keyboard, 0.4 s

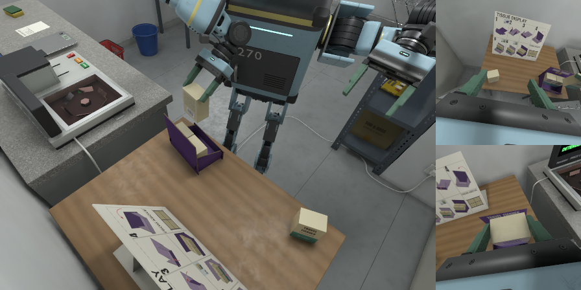R -55 506 605, -59 63 -50, -65 -1 76, 74. L 341 360 412, -56 63 -54, -69 0 72, 87. Base. Camera 1644, 2 79 62, 100 -3 0

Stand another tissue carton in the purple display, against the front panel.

R> d1 f35 w2 e1 x2
